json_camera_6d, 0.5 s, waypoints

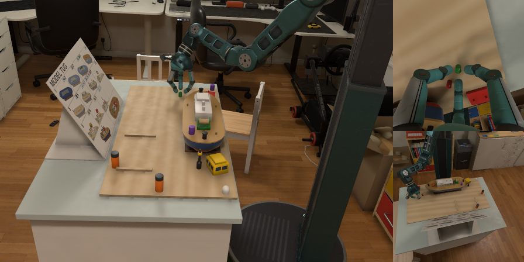R -66 -180 1620, -6 86 50, 83 -24 50, 27, tips 0 -22 152, 19 11 152, -19 11 153. Base. Camera 716, 6 -86 -51
{"arm": {"position": [-0.066, -0.180, 1.620], "rotation": [-0.553, -0.447, 0.704, 0.831, -0.238, 0.502], "gripper": 0.027, "thumb": [0.000, -0.022, 0.152], "index": [0.019, 0.011, 0.152], "middle": [-0.019, 0.011, 0.153]}, "base": [0.000, 0.000, 0.000]}

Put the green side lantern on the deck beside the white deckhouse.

{"arm": {"position": [-0.067, -0.167, 1.627], "rotation": [-0.552, -0.448, 0.703, 0.832, -0.238, 0.502], "gripper": 0.028, "thumb": [0.000, -0.022, 0.152], "index": [0.019, 0.011, 0.152], "middle": [-0.019, 0.011, 0.152]}, "base": [0.000, 0.000, 0.000]}
